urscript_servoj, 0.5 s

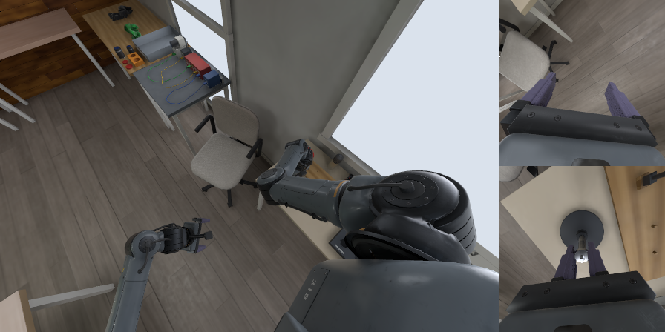R joints 41 -4 103 74 57 -42 53, 254 -525 114, 0 0 -100, -43 -90 0, 25. L joints 40 18 -64 82 -74 -32 164, 400 2 248, -8 -30 -95, -53 82 -22, 94. Torso joints 733. Base. Camera 199 -49 1046, 28 -35 -89, -78 -62 0
servoj([0.7163, -0.0731, 1.7911, 1.2856, 0.9984, -0.7306, 0.9319]) # right
rq_move(188) # right
servoj([0.6922, 0.3204, -1.1090, 1.4318, -1.2990, -0.5532, 2.8630]) # left
rq_move(0) # left
set_torso([0.733])
set_base([0.000, 0.000, 0.0000])

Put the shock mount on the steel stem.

servoj([0.7168, -0.0730, 1.7909, 1.2846, 0.9991, -0.7297, 0.9322]) # right
rq_move(153) # right
